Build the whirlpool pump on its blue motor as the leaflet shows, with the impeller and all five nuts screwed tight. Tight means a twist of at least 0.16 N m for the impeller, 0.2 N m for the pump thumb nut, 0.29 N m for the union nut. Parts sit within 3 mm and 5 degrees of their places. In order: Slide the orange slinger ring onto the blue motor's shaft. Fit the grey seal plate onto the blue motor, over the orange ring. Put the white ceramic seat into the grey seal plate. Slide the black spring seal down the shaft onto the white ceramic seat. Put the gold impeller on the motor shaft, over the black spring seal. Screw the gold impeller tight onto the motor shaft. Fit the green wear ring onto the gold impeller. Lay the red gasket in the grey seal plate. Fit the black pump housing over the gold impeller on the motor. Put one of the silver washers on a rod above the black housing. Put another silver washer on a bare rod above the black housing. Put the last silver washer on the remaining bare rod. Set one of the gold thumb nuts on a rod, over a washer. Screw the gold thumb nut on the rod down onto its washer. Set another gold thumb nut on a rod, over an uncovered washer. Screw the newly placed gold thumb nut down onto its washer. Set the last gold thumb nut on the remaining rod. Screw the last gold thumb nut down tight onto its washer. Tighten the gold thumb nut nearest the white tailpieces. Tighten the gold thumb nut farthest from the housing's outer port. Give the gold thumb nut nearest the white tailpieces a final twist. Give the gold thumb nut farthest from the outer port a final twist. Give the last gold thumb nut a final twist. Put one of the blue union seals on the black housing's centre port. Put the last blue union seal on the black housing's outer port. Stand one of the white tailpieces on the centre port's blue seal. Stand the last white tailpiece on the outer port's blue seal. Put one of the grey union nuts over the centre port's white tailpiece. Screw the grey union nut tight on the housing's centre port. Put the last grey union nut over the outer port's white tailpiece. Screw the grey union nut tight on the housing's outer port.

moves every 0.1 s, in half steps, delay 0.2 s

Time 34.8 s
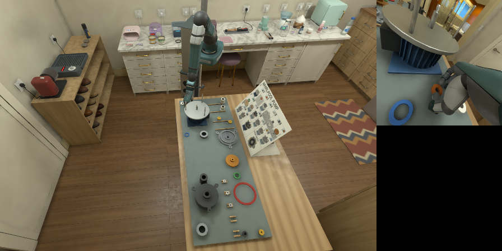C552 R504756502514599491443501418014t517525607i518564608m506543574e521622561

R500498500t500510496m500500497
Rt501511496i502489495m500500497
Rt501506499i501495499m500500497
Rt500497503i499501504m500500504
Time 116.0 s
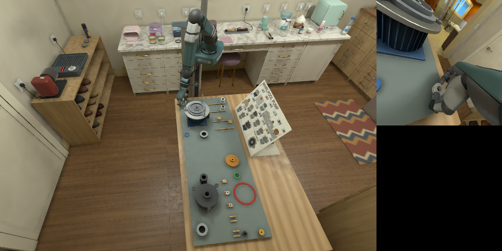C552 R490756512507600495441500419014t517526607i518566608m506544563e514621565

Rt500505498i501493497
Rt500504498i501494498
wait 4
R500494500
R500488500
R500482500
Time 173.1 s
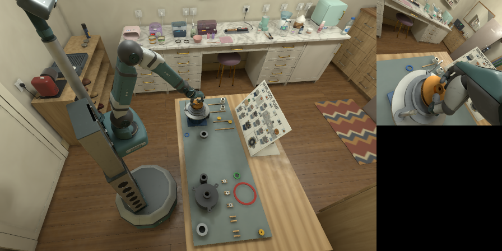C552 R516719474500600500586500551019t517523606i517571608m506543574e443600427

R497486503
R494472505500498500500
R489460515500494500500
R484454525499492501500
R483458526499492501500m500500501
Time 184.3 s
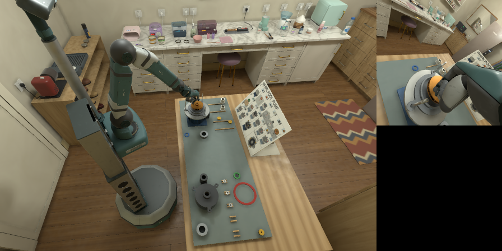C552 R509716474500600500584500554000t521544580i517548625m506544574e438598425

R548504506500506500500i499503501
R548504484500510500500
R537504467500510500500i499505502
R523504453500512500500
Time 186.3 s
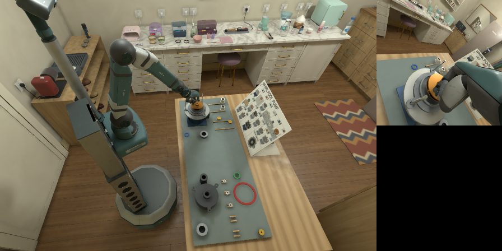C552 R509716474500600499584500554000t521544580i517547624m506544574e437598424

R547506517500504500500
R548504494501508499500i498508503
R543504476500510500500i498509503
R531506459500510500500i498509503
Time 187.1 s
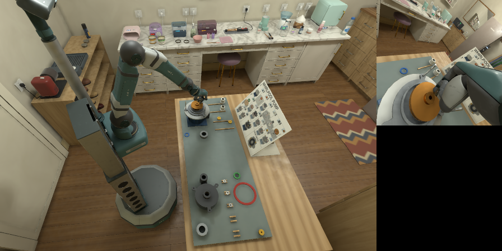C552 R522716474500600500587500548000t521544580i517549625m506544574e445601427

R452510476499498501500
R449510500497494503500i499500500
R454510520497490503500
R467510538497488503500i500497499
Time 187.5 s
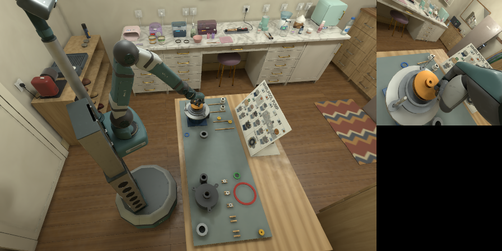C552 R515716467501600501589499547000t521544580i516556627m506544574e439598423

R478510557498486504500i501494499
R495510566497488503500i501495499
R517510552i500497499
R538508531i500499500
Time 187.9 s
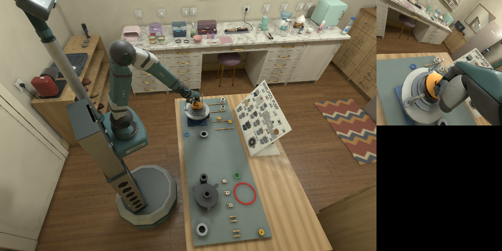C552 R509716473500600500585500553000t521544580i517552626m506544574e437598424

R547506517500504500500i500501500
R547506498500508500500i500501500
R545504476500510500500i499504501
R532502458500512500500
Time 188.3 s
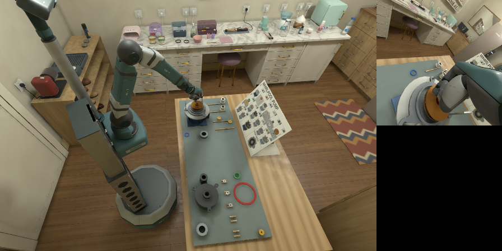C552 R516717481499600499583501555000t521544580i518542622m506544574e443600429

R516502449500512500500i499506503
R494504449500510500500
R476504452500506500500i499504502
R461506462i499505502
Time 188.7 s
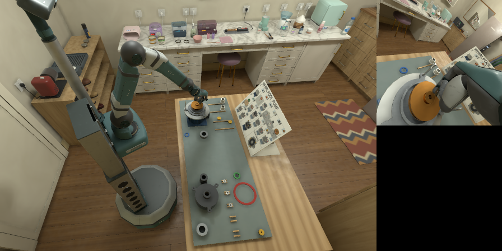C552 R522717474499600500588501548000t521544580i518544623m506544574e445601427

R451508482499496501500
R449508503499492501500
R452508521499490501500
R467508538499488501500i500498500
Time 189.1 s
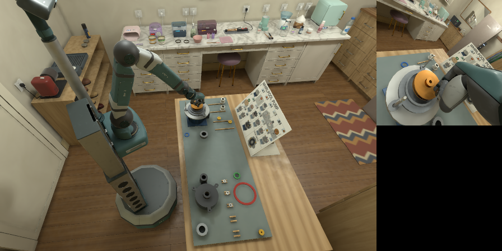C552 R515716467500600500589500546000t521544580i517552626m506544574e440598423

R483508547499488501500
R503508551499490501500i500499500
R521508548500494503500
R536506535
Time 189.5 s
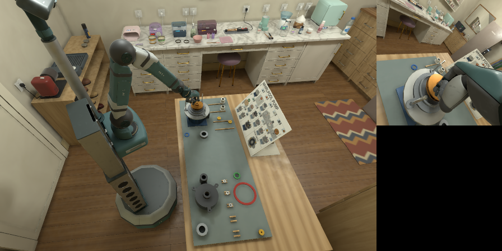C552 R509716474500600500584500554000t521544580i517547624m506544574e437598424

R547506517500504500500
R548504494500508500500i499505502
R544504474500510500500
R531506459500510500500i499506502
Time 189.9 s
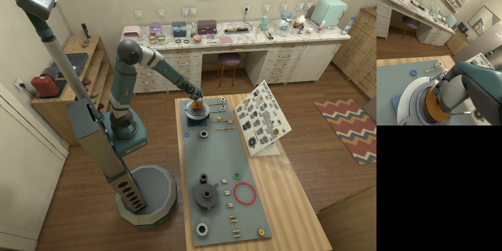C552 R516717481499600500584501555000t521544580i518543623m506544574e443600429

R516506449500510500500i498507502
R496506447500510500500i498508503
R480506451
R484508466499504501500i499505501
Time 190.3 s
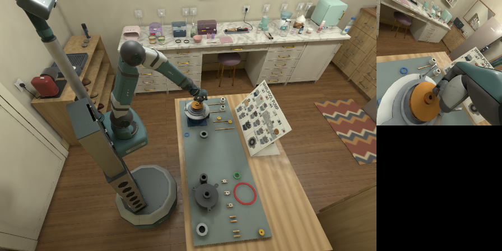C552 R522716474500600500587500549000t521544580i518546624m506544574e445601427

hold
R499508493
hold
Ri499501500
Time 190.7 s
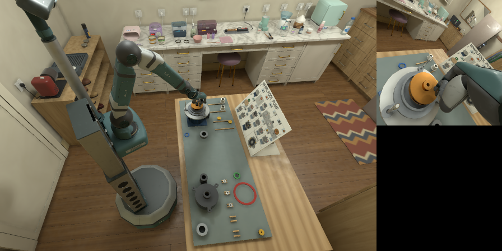C552 R519716468500600500589500545000t521544580i517552626m506544574e442599424

R498498494
R499490496
R500488497i500501500
hold
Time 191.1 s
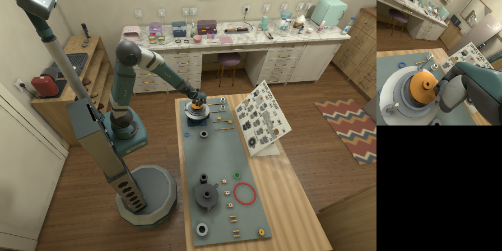C552 R519716468500600500589500545000t521544580i517550625m506544574e442599424

Ri500501501
hold
hold
Rt500500507i499509502
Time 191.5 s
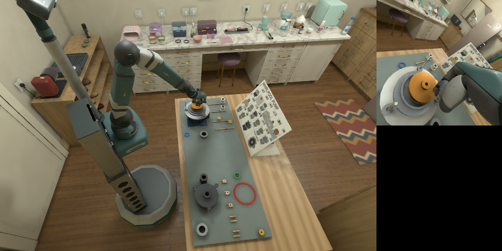C552 R519715467499600500589501545000t521544580i517547624m506544574e441599423

Rt498493527i497527504
Rt496470542i498539503
Rt494447535i499544498
Ri500529496
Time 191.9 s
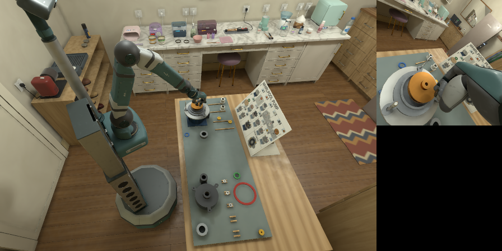C552 R519715467499600500589501545000t521544589i516558627m506544574e441599423

Rt498470502
Ri501508497
Rt500495499
Rt500501500i500500501
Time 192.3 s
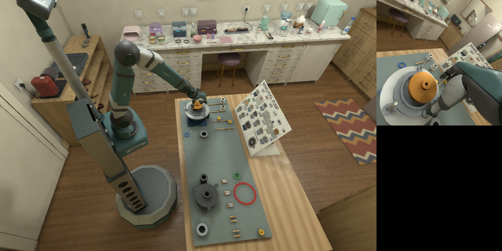C552 R519715467499600500589501545064t515493624i515600625m506544574e441599423

R494498511500496500500t500503501
R484496527500492500500
R481494533500490500500
R483494529500492500500
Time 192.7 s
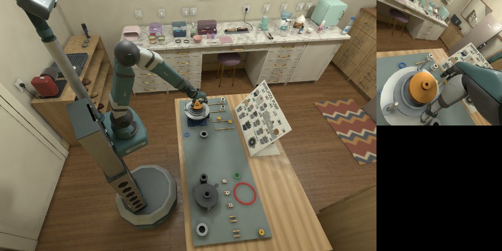C552 R519715468499600499589501546068t515490624i515603624m506544574e441598424

R489496518
hold
R498500504
hold
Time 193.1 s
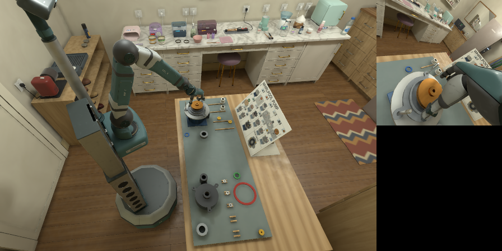C552 R515714474499600499586501551066t515492624i515602625m506544574e439598424

hold
hold
R500516500
R501532501
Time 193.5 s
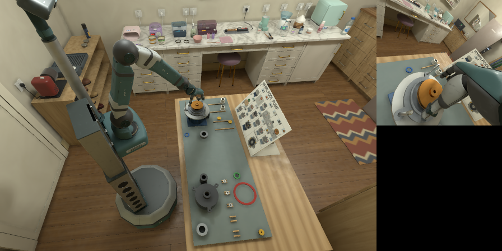C552 R515714474499600500586501551066t515492624i515602625m506544574e439598425

R501532501
R500522500
R499512499
hold
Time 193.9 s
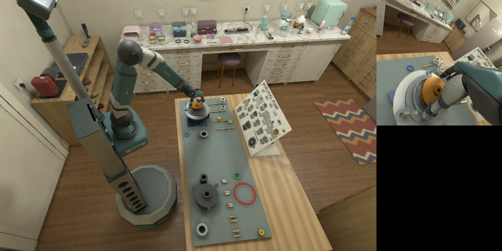C552 R516719474499600499586501551066t515492624i515602625m506544574e443600427

hold
hold
Rt500504500i500492501
hold
Rt500504500
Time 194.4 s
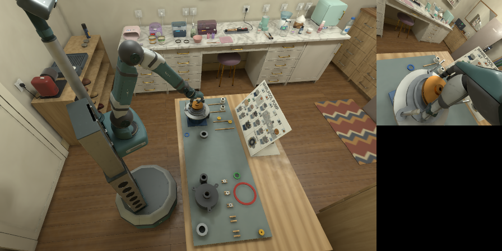C552 R515720474499600500586501551065t515492624i515602625m506544574e444600427

Rt500504500i500496500
Rt500504500i500496500
Rt500504500i500496500
Rt500503500i500501500
Rt500499500i500499500
Rt500504500i500494500m500500499
Rt500510501i500488501m500500497
Rt500513501i500486501
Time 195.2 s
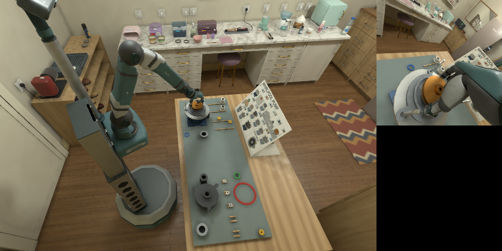C552 R515720474499600500586501551053t515500625i515593625m506544574e444600427

Rm500500497
Rt500513500i500486500m500500497
Ri501486500m500500497
Rm500500497
Rm500500497
hold
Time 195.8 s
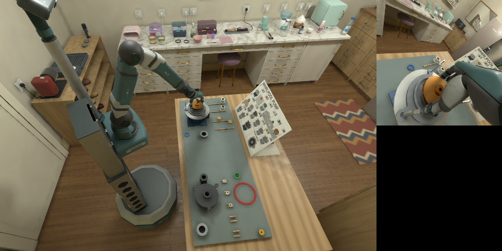C552 R515720474499600500586501551050t515502625i515590626m506544569e444600427

Rm500500497
Rt501514500m500500501
Rt500501500i500499500m500500503
Rt500495500i500505500m500500504
Rt497495500i503504500m500500503
Rt492497500i508502500m500500503
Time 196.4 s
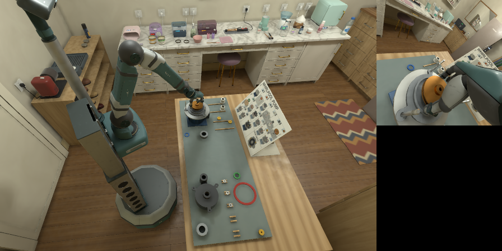C552 R515720474499600500586501551051t516502625i516591626m506544567e444600427

Rt488501500i512499500
Rt488503499i512498500m500500502
Rt493506500i507495500
Rt499512501i501489500m500500502
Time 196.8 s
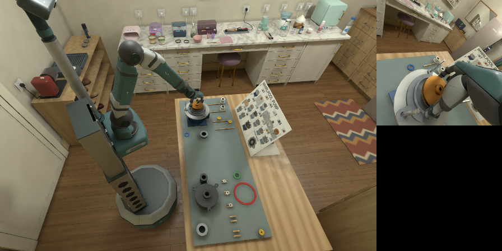C552 R515720474499600500586501551057t508497625i523594626m506544571e444600427

Rt504517502i497484500
Rt509516502i495485500
hold
Rt509514501i494486500
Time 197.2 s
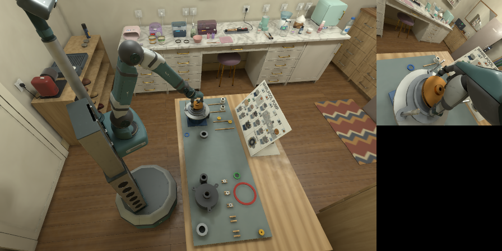C552 R515720474499600500586501551047t503504625i529588626m506544573e444600427

Rt510514501i493486500
R501500499500500500500t512514500i492486499
Rt514514500i491486499
Rt515514500i492485500m500501501
Rt514515500i492485500
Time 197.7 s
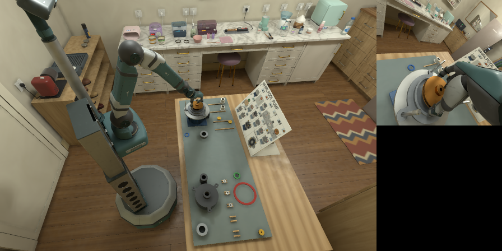C552 R515720475500600499586501552048t505504624i523589626m506544573e444600427

Rt513516500i494485500
Rt507515500
Rt506509501i497491501
Rt506499501i497500501
